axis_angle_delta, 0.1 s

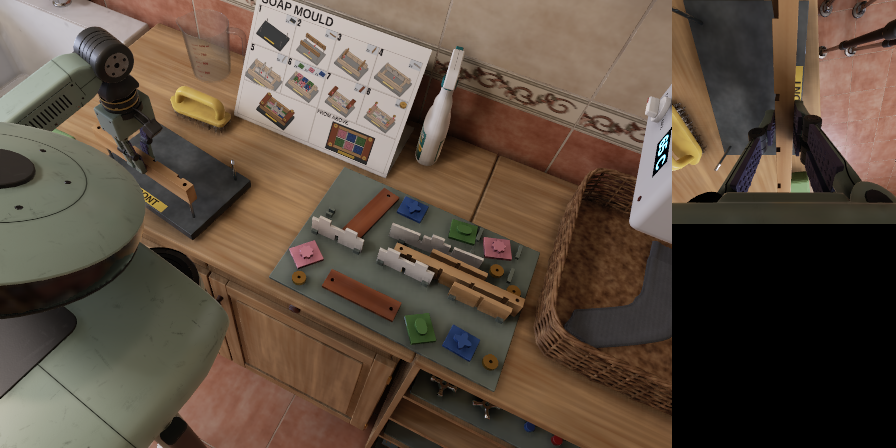R 446 294 126, 0 0 -100, -100 2 0, 20. Base. Camera 71 -371 911, 50 27 -82, 56 -82 7

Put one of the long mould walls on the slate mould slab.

position: 0.0 0.0 -0.5; gripper: 0.0
base: 0.0 0.0 0.0
